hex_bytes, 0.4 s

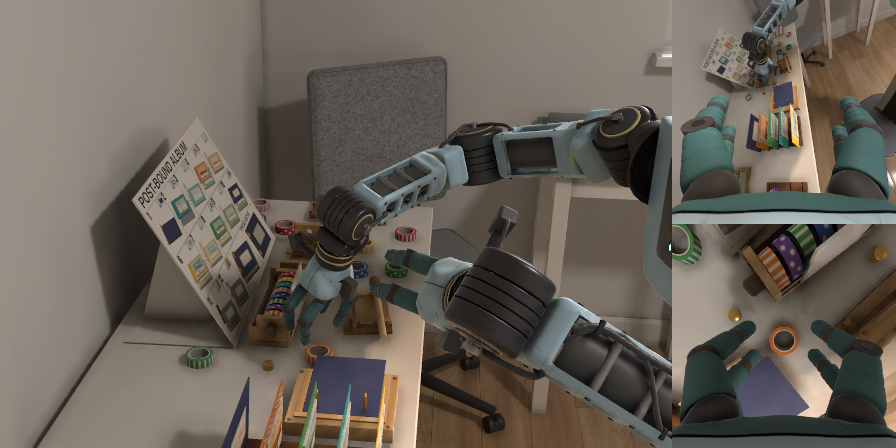R -36 748 1256, -23 95 22, 69 0 73, 56, tips 19 -37 131, 19 36 131, -19 36 131, -19 -36 131. L 111 454 804, -7 48 87, 91 40 -15, 112, tips 19 66 131, 19 -66 131, -19 -66 131, -19 66 131. Base. Camera 814, 0 42 91, 100 0 0

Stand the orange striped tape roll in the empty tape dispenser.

7D27FC9918008008007E6800800800800800800800800800800800800800800800800800800000800800800800800800800800800800800800800800800
